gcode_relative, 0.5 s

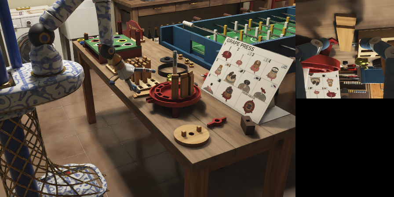R 467 -125 59, 56 -11 -82, 56 78 28, 104, tips 0 -38 146, 32 19 146, -91 53 133. Base. Camera -161 -1427 707, 41 80 -45, 88 -48 -4

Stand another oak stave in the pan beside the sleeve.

G91 G1 X0.1 Y1.5 Z-24.1 A0.1 B-0.5 C0.0 S104.4
